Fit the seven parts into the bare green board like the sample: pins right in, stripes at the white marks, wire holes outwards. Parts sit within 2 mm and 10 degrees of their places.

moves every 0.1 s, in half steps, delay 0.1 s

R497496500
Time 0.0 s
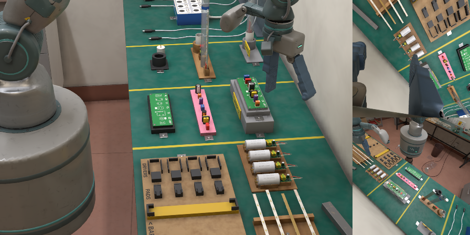C533 R557676553501600500428501570090e475561545

E497509
R497498500 E489532
E477566
E465601
E456628
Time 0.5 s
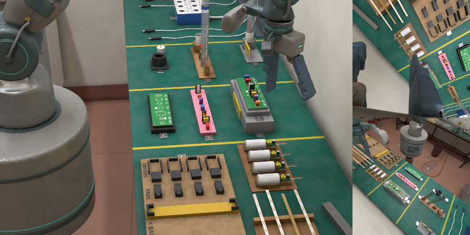C533 R557676553501600500429501570090e475561545

E451642
E451641
E457625
E467596
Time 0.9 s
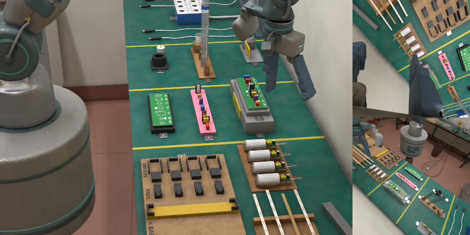C533 R557676553500600500429501570090e475561545

hold
hold
hold
hold
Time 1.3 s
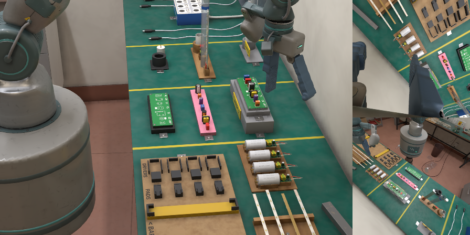C533 R557676553500600500429500570090e475561545

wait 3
R497498500
R497508500e503514500
R497526500e503532500
R496542499e504548501
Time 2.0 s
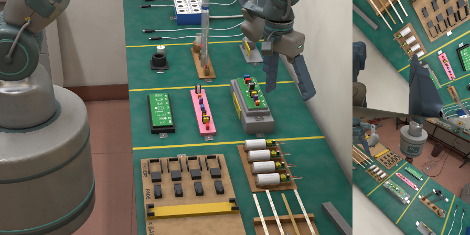C533 R557676553501600500429501570090e475561545

R497550500e506552500
R497550500e506550500
R496544501e504548501
R497530500e497542500
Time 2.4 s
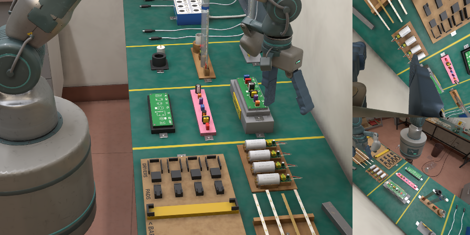C533 R557686553500600500429500570090e475571546

hold
hold
hold
hold
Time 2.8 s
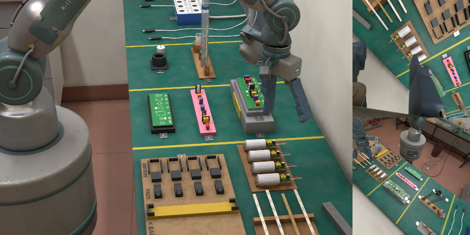C533 R557690553501600500429501570090e475575545

hold
R496498501
R489498511500494500500
R478500524500486500500
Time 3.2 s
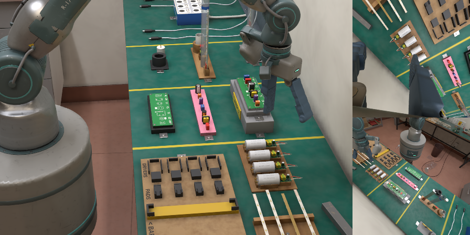C533 R557690553501600500429501570090e475575545

R463506549500474500500
R448516571500462500460
R433534595500448500460
R421552611500438500460
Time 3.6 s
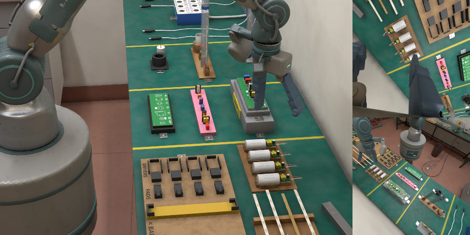C533 R551692561501600500418501557090e472573549

R415566618503432501460
R415574620503432501460
R417578619502434501500
R417578616502434500500
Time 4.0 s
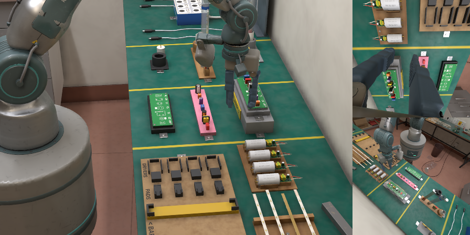C533 R535705585500600500401500515028e469574561

R426570603502442500500
R437560586502452500500
R458546562502466500500
R474530539502478501500
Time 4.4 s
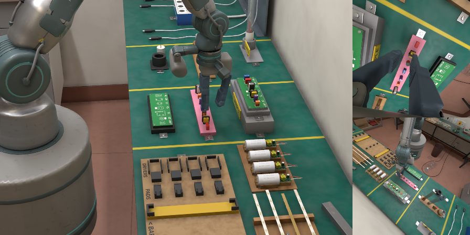C533 R520720606500600500403500475024e470579576

R486514517502490501500
R494502504
hold
hold
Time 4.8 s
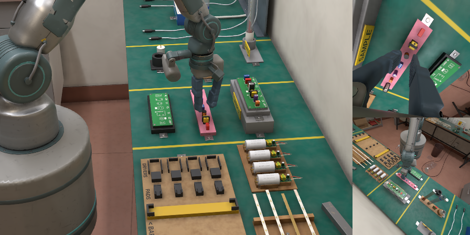C533 R517724611500600500406500465024e470582580

hold
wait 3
R496496499
hold
hold
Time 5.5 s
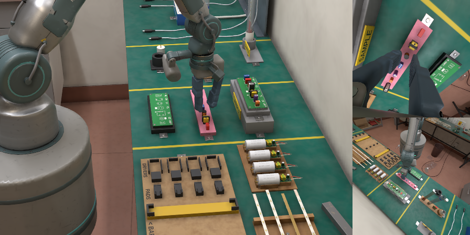C533 R517724611500600500406500465024e470582580

hold
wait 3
R503504503
R507512505
R505516504
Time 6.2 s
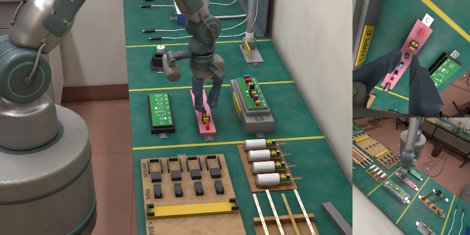C533 R517725611500600501406500465024e470582580

R502516501498500499500
R498516499
R498518499
R500512500
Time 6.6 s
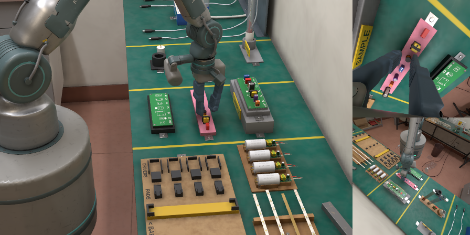C533 R518729612500600500406500465024e472585581

R502506501
hold
hold
R498498499500500500483
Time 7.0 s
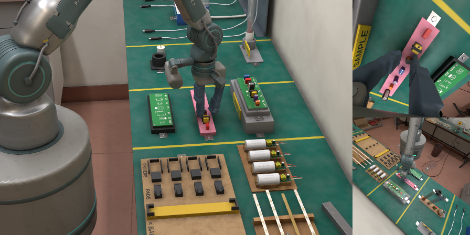C533 R518730612500600500406500465024e473586582

hold
hold
hold
hold
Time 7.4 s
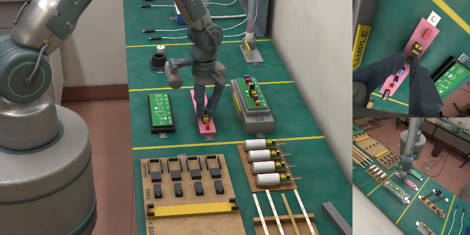C533 R518730612500600500406500465012e473586582

hold
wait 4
R498490499
R498480499
R498468499
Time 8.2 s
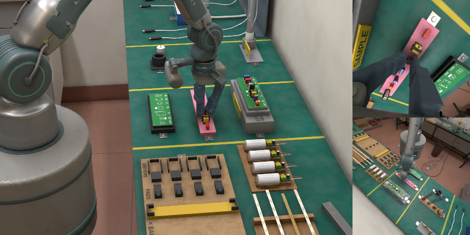C533 R518730612500600500406500465012e473586582

R498464499
R498466499
R498474499
hold
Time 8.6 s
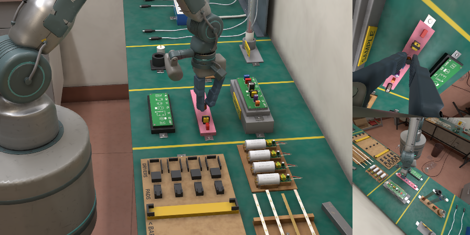C533 R518723612500600500406500465012e470583580

R498494499
hold
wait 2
R478492507
R455488518
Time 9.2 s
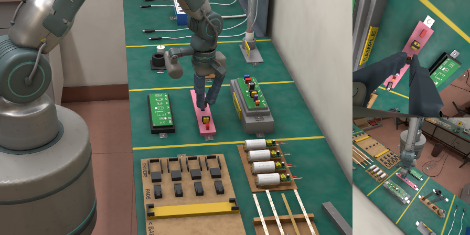C533 R517722612500600500406500465012e469581580

R423486531
R398490539
R386502543
R391512541
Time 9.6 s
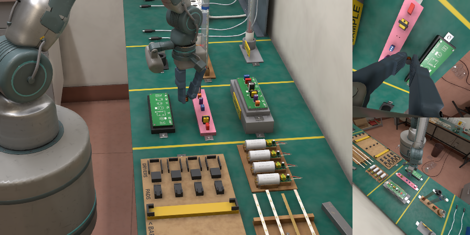C533 R502721618501600499406501465012e462577583

R413518534
R438518524
R466512511
hold
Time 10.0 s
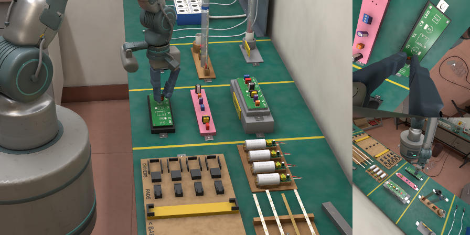C533 R486724625500600499406500465012e454576589

hold
R499496497
hold
hold
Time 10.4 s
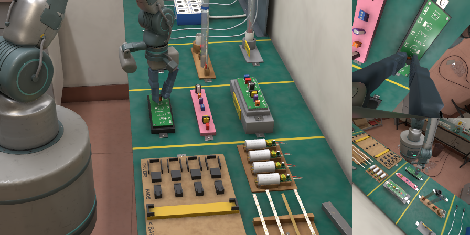C533 R485725625500600500406500465012e454577590

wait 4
R500500500
R500502500499500502500
R500504500
R500504500
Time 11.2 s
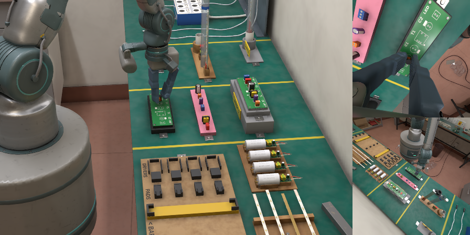C533 R486725625499600499406499465012e455577590

R499504497
R499504497
R499504497
R498502499
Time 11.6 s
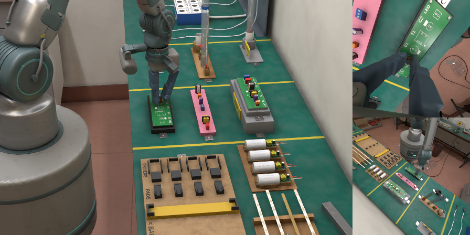C533 R486726625499600499406499465012e455578591

hold
R500498500
R500500500
R500502500
R498504499
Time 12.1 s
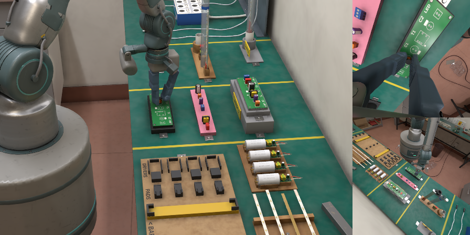C533 R486727625499600499406499465012e456579591

hold
hold
hold
R498498499
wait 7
R498498499500500500510
R498498499500500500507
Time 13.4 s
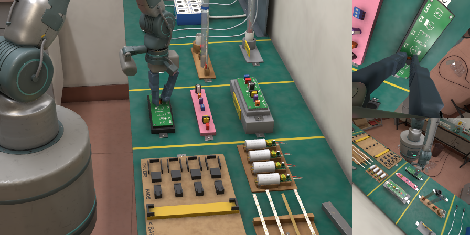C533 R486727625499600499406499465012e456579592

hold
hold
hold
hold
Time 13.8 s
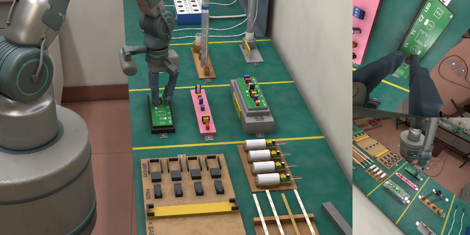C533 R485727625499600499406499465019e455579592

hold
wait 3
R499488497
R501478498500498500500
R511466506502488501500
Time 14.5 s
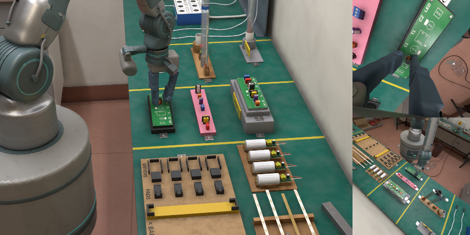C533 R485726625499600499406499465019e455577591

R524464515502474501509
R547474527500454500500
R566486539501436498500
R579496547501422498500
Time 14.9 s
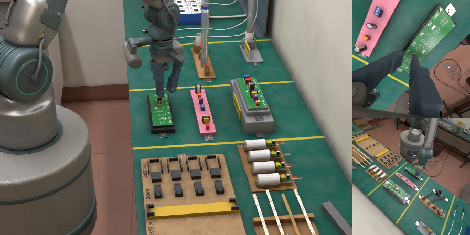C533 R492721629499600499417499445028e456578590

R585498551503416500500
R584502549503418500500
R576504543502424499500
R559506534502442499500
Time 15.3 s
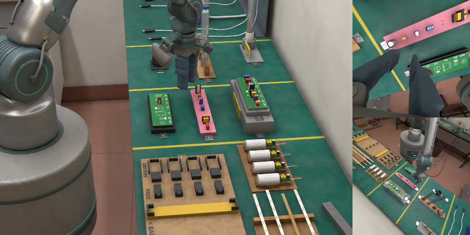C533 R507721638499600500453499412028e462585593

R539506524502460499500
R518504512501480498500
R505500503502492498500
hold
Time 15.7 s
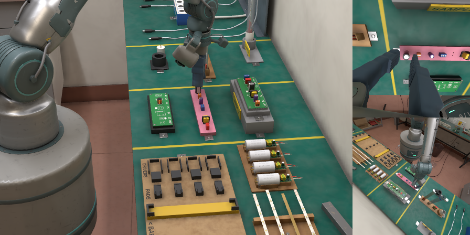C533 R516723643499600500483500401028e467591596

hold
hold
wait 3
R498502500
R498508502
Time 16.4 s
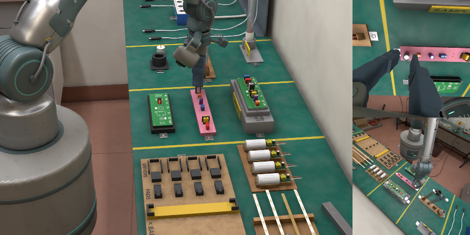C533 R516723643500600500483500401028e467591596

R498516502500502498500
R498518500
R498518498
R500516498
